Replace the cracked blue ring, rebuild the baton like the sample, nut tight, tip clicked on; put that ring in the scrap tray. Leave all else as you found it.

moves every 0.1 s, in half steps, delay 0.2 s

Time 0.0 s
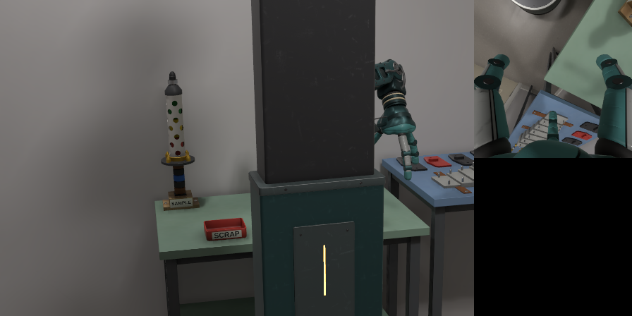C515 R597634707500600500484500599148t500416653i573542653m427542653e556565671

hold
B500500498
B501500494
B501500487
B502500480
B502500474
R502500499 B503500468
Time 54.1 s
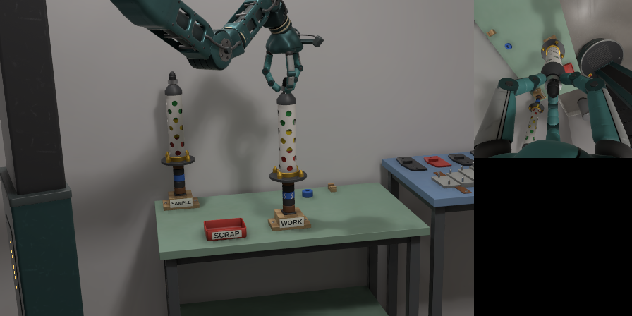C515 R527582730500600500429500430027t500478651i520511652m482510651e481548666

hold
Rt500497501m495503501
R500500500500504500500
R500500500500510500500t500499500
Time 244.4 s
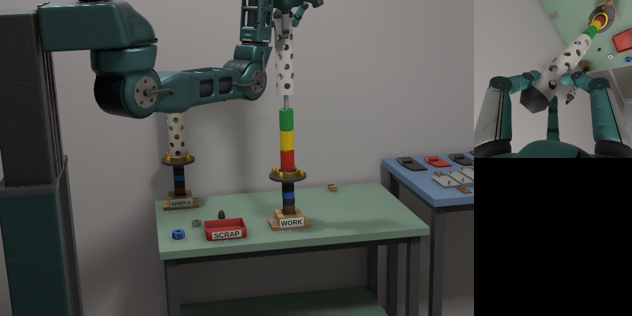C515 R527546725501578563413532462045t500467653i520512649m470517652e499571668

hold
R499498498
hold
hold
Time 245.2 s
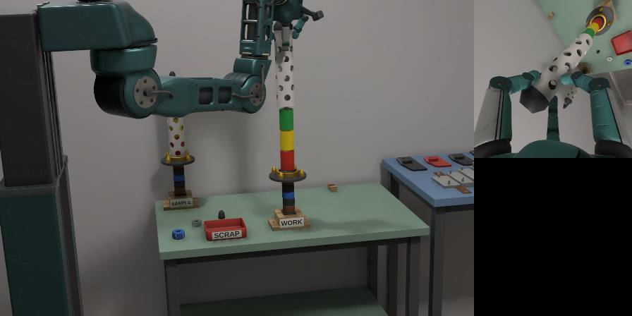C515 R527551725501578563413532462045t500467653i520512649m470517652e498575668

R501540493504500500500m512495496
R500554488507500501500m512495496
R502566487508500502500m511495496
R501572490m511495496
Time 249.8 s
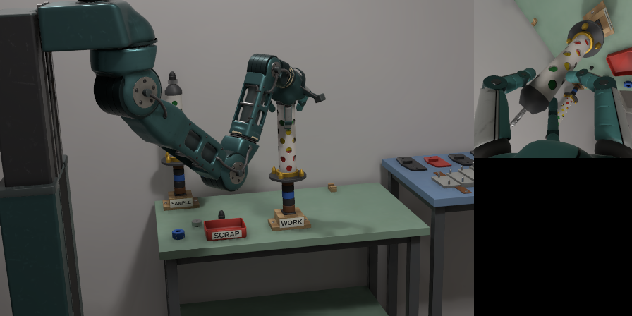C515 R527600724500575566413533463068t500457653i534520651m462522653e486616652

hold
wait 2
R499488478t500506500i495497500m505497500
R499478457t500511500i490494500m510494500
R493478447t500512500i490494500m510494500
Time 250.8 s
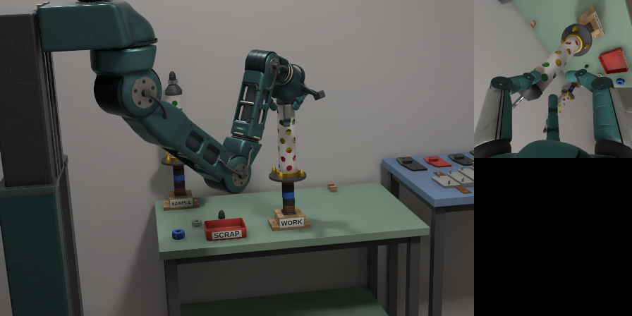C515 R525597714500576565412532464046t500468652i526515652m473516652e486618649

R422576507477510504500t500496502i506504503m494503503
R418582514475510505500t500496502
R421582519475510505500
R424582524475510505500
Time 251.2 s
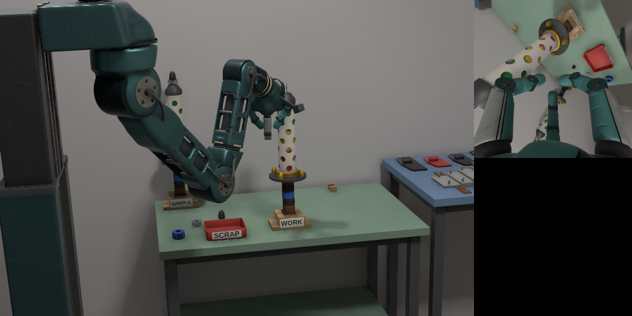C515 R510611714502585553410525465032t500475651i520512650m480512650e472625651

R425582530475510505500
R427582534475508505500
R427580538476508502500
R429582537476510502500
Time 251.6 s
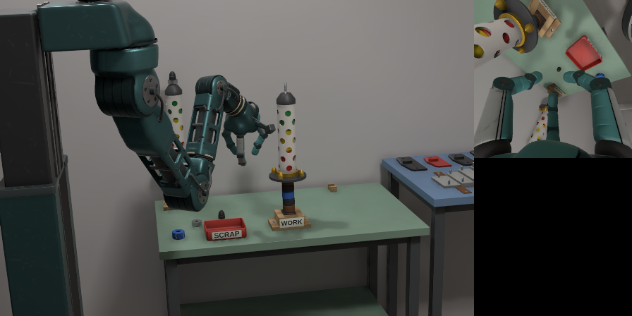C515 R494629719503593537406515468042t500471653i525514652m475514652e459629653

R427582538477510504500
R427582538477510504500
R429580537477510504500
R431578536477510504500
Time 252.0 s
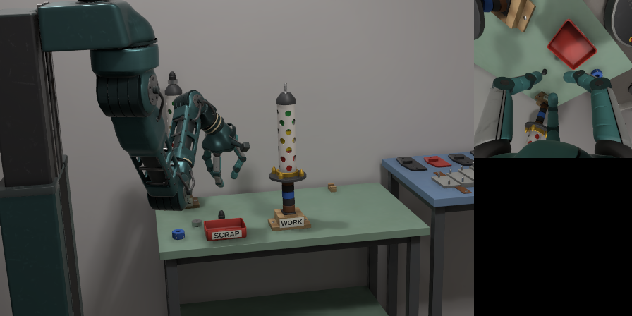C515 R479646726502598520404508473042t500471653i525514652m475514652e450627657

R434574534480508505500
R447560528484506504500
R461544517488506502500
R480522509
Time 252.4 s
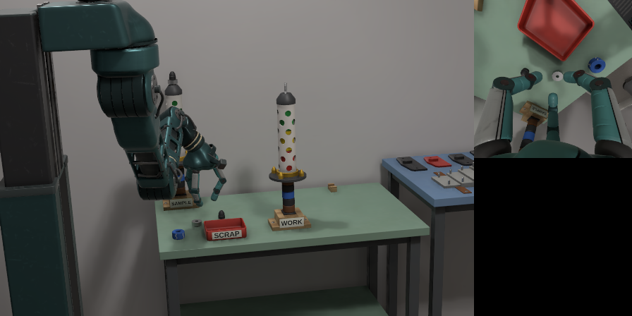C515 R464663734500600503402501479042t500471653i525514652m475514652e444622664

hold
hold
R501500497
hold
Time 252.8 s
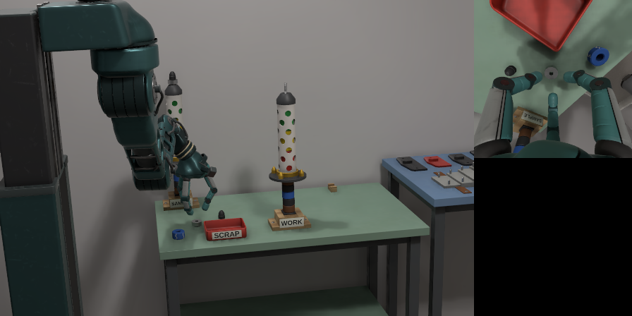C515 R461666735500600500402500480042t500471653i525514652m475514652e443619666

R500504500
R501522502
R504540503t500503500i498499500m502499500
R504548500t500505500i496498500m504498500
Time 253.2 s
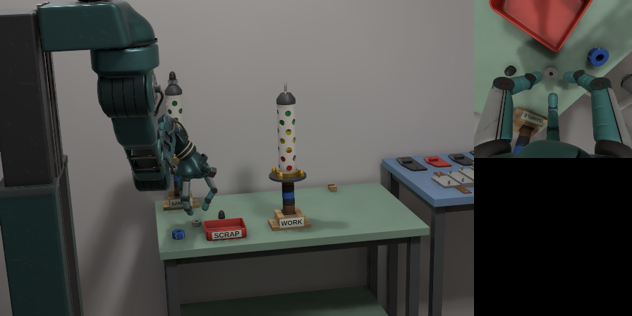C515 R461667735500600500402500480042t500471653i525514652m475514652e443620666

R503542501t500505500
R500526500t500505500i496498500m504498500
Rt500505500i496498500m504498500
Ri496498500m504498500
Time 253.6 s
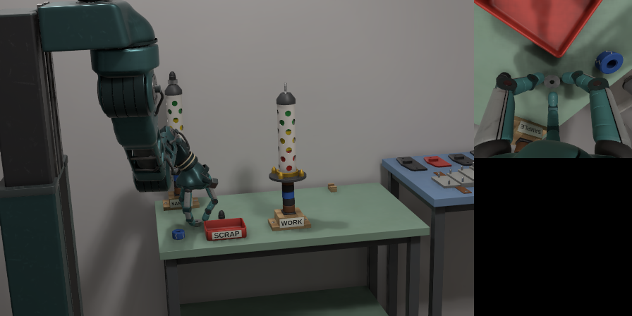C515 R462676735500600500402500480033t500476653i522513652m478513652e443620666

R500500500t500505498i495497498m505497498
Rt500511495i486492493m513492493
Rt500518491i478487487m522487487
Rt500520490i475485484m524486485
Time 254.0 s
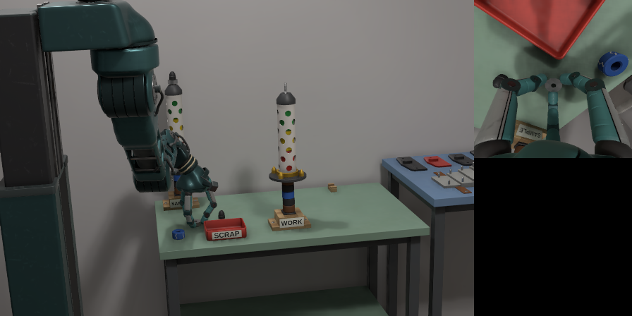C515 R462677735500600500402500480024t500480652i518511652m482510651e443620665

hold
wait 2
R502476499
R506448499500498500500
R520422498500494500500
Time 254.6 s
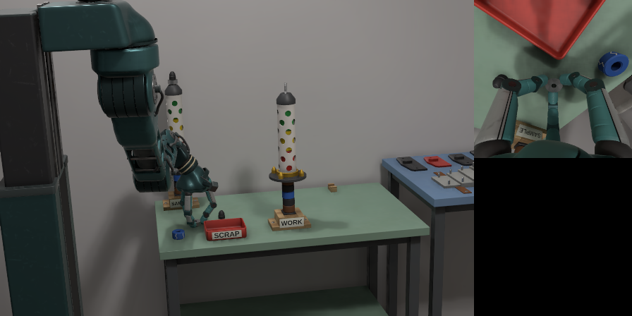C515 R462675735500600500402500480022t500482651i518510652m484509651e443620665

R535406497500490500500
R546398497500490500500
R550398495498488501500
R550396495498488501500
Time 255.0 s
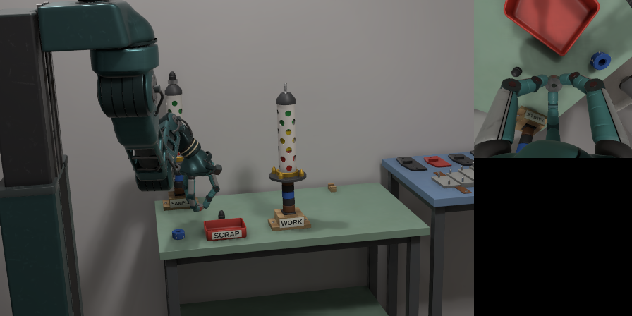C515 R467659735500600501403500476022t500482651i518510652m484509651e446619667

R550396495500488500500
R551396497500488500500
R550396495500486500500
R550396495500486500500
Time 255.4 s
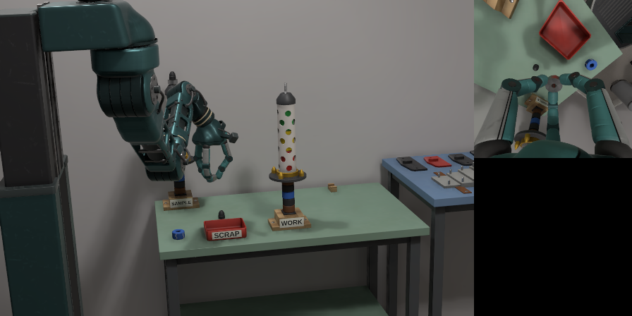C515 R477638734500600500405500467022t500482651i518510652m484509651e453612672

R550398495500488500500
R551396497499488498500m523488486
R548396496500488500500
R550396495500488500500
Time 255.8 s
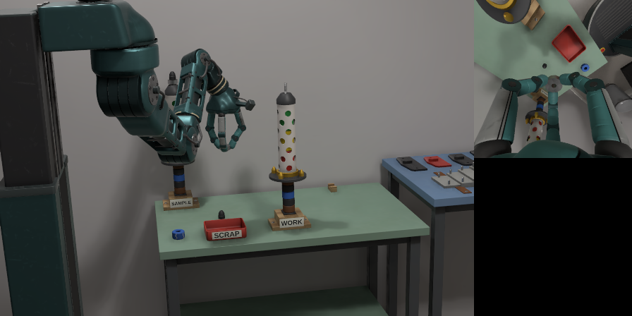C515 R488616733500600500409500459022t500482651i518510652m484509651e461600678

R550398495500488500500
R550396495500488500500
R550398495500488500500i475485483m523488486
R557402496500488500500i475485483m523488486
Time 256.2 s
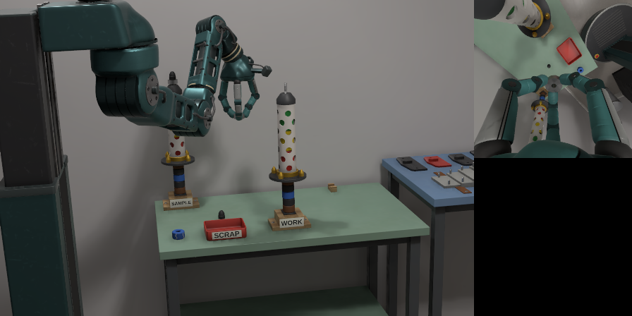C515 R498595732500600500413500451022t500482651i518510652m484509651e470584682

R566410495500486500500m523488486
R581428494500486500500i475485484m523488486
R589448491502488499500i475485484m523488486
R580472492502490499500i475485484m523489486
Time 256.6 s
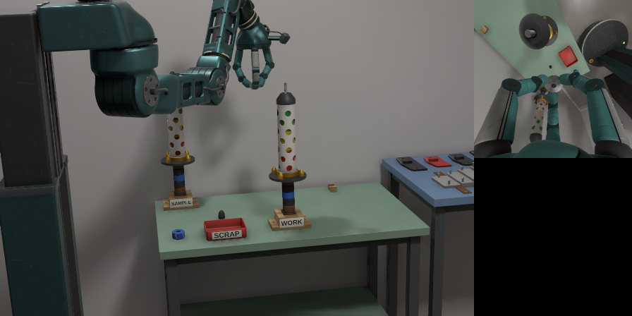C515 R511575731500600499418499442022t500482651i518510651m484510651e480565682

R561492494502492499500i475485484m523489486
R533514498i475485484m523489487
R512526500i475485484m523489487
R501522502m523489486
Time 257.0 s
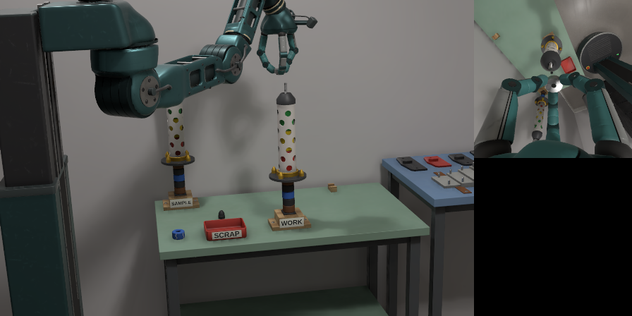C515 R526570729500600500422500437022t500482651i518510651m484510651e487559678

Rm523489486
Rm523489486
Rm523489486
Rm523489486
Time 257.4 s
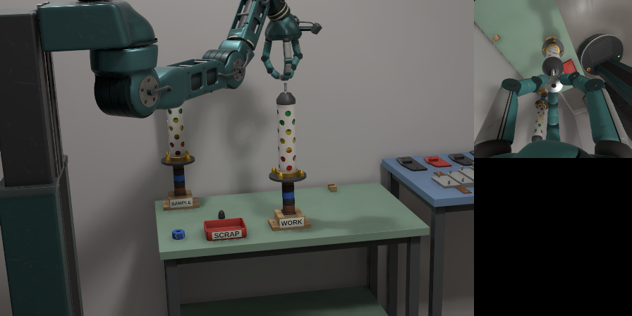C515 R527574730500600500422500437022t500482651i518510651m483510651e487561678

R503506501m523489486
R507512501m523489486
R507514501i475485483m523489486
R503512501i475485483m523489486
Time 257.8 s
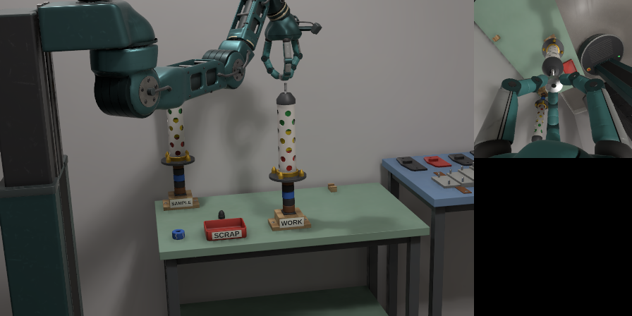C515 R527575730500600500422500437022t500482651i518510651m483510651e488562677

R500508500i475485484m523489487
Ri475485484m523489487
Ri475485484m523489487
Ri475484483m523489486
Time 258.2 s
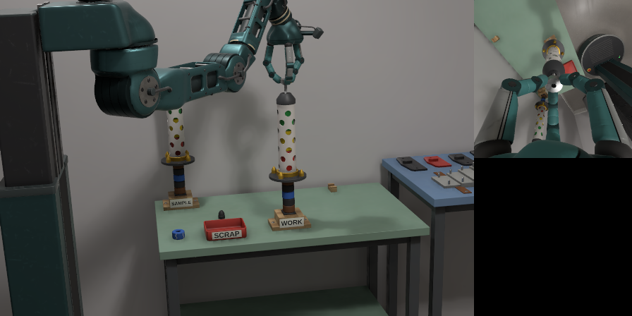C515 R528577730500600500422500437022t500482651i518510651m483510651e488564677

R499502498i475484483m523489486
R499510498i475484483m523489486
R500520500i475484484m523489487
R500522500i475484484m523489487
R500518500t501518490i475484483m523489486
